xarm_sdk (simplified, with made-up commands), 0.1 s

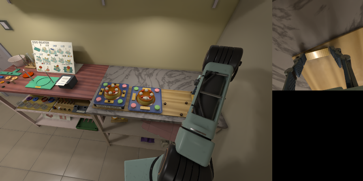R 507 -387 34, -1 1 -100, -93 36 1, 78. Base. Camera 0 127 695, 69 -7 -72, -10 -99 0
arm.set_servo_cartesian([507.2, -387.5, 33.7, 179.5, 0.3, -111.1])
arm.set_gripper_position(479)
base.move(0.0, 0.0, 0.0)

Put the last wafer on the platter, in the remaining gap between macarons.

arm.set_servo_cartesian([508.4, -387.9, 31.6, 179.6, 0.3, -111.1])
base.move(0.1, 0.1, 0.0)
